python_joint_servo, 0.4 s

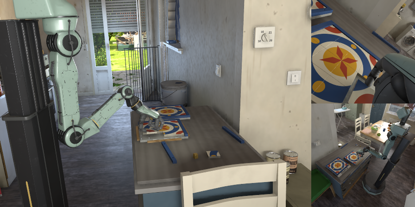R joints -46 -9 129 -21 -88 30, 399 246 54, 0 -1 -100, 98 18 0, 32, tips 21 21 132, 22 90 132, 8 54 76, -14 51 68. Torso joints 701. Base. Camera 560 -1166 617, -9 96 -27, 100 8 -5
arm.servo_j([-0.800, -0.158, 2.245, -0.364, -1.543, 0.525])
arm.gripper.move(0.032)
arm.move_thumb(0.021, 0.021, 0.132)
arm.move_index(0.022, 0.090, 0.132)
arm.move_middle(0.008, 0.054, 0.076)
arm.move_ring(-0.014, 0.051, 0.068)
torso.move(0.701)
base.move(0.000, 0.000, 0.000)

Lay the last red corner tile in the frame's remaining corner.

arm.servo_j([-0.787, -0.164, 2.200, -0.342, -1.509, 0.546])
arm.gripper.move(0.016)
arm.move_thumb(0.021, 0.029, 0.131)
arm.move_index(0.022, 0.083, 0.130)
